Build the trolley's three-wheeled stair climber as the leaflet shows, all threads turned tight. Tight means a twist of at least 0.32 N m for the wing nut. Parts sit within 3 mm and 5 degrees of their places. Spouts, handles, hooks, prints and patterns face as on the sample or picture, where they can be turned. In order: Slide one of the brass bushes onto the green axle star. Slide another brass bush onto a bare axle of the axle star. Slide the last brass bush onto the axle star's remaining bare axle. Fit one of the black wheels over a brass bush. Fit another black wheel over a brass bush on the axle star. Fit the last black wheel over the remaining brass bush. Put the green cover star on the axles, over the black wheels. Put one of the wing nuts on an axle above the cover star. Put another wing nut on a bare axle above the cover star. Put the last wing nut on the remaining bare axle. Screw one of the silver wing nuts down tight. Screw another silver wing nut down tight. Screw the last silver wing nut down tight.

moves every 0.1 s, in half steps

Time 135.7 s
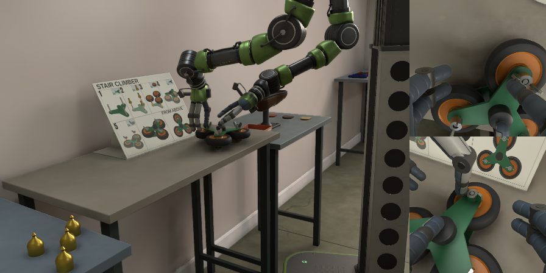C514 R517582628418557505506499600078t500452645i512547646m488547647e636510665 L496583615501600500541500591062t500541646i512462647m488462647e564504567

L479500557t500496500
L508500556t500499500
L534502545t500501500
L549502523t500504500
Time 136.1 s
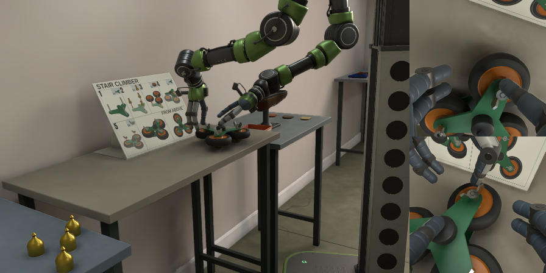C514 R517582628418557505505499600078t500452645i512547646m488547647e637510665 L495583622500600500541500591055t500534645i512462647m488462647e562502570

Rt500499502 L556502496t500505500
L548502470t500506500
L530504451t500505500
L502504443
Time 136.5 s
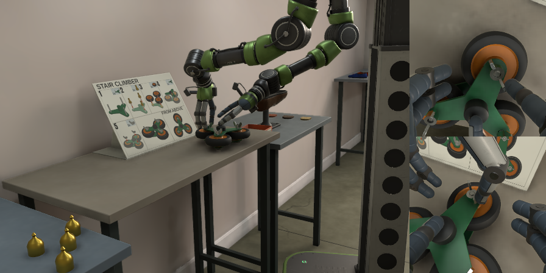C514 R517582629418557505505499600079t500451646i512547646m488547647e637510665 L503583620500600500541500591062t500541645i512462647m488462647e570506567

L475504447
L454502465t500498500
Rt500501500 L441502487t500496500
L443502514t500494500
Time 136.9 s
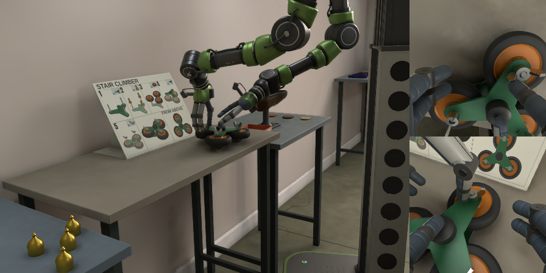C514 R517582628418557505506499600078t500452646i512547646m488547647e637510665 L499583614501600500541500591064t500543645i512462647m488462647e567505566

L452500540t500495500
L474500552t500495500
L497500550
L513502541t500501500
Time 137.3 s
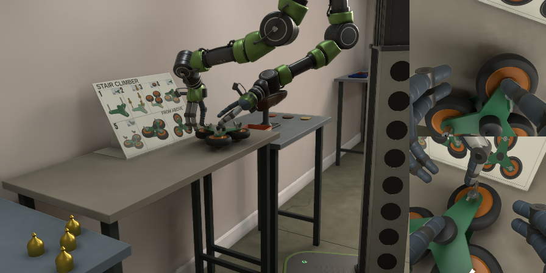C514 R517582628418557505505499600077t500453645i512547646m488547647e637510665 L494583620500600500541500591056t500535645i512462647m488462647e561501570

Rt500499501 L519502528t500503500
L515502517t500505501
L511502508t500507501
Lt500508501
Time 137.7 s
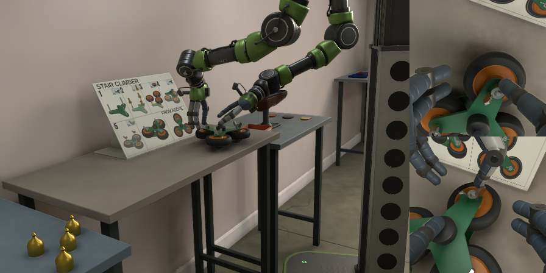C514 R517582628418557505505499600078t500452645i512547646m488547647e637510665 L496583623500600500541500591054t500533645i512462647m488462647e562502570

Lt500509501
Rt500499502 Lt500510501
Lt500511500
Lt500511500
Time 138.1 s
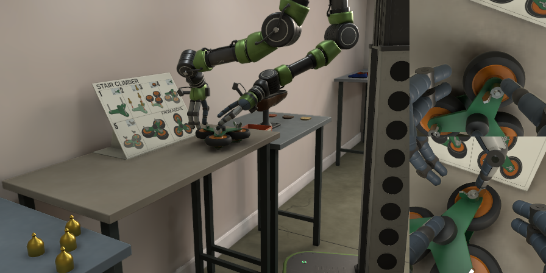C514 R517582628418557505505499600078t500452646i512547646m488547647e637510665 L496583623500600500540500591057t500536646i512462647m488462647e562502570

Lt500510500
Rt500499501 Lt500509500
hold
Lt500508500
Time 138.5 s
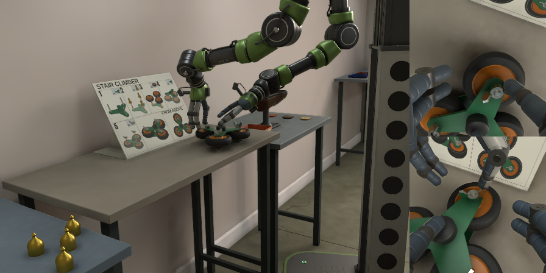C514 R517582628418557505505499600078t500452646i512547646m488547647e637510665 L496583623500600500540500591060t500539645i512462647m488462647e562502570

hold
hold
L504500503
Rt500499500 L504486503
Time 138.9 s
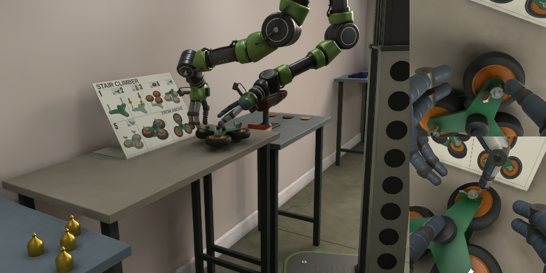C514 R517582628418557505505499600078t500452646i512547646m488547647e637510665 L496583623500600500540500592061t500540645i512462647m488462647e563502570

L504472503t500506500
L502474500t500503500
L500482498t500498500
Rt500500501 L498494498t500494500
